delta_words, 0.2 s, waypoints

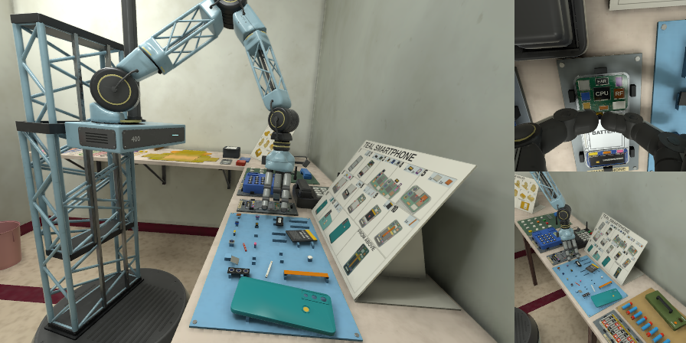R 89 283 815, -1 100 -5, -16 -5 -99, 2, tips 0 -14 158, 30 116 164, 0 11 160, -30 115 165. Camera 314, 1 22 97, 100 -6 0

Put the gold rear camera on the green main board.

R right 6 down 7 away 16 ccw 6 close 2t500501499i500500500m500498499r500505496
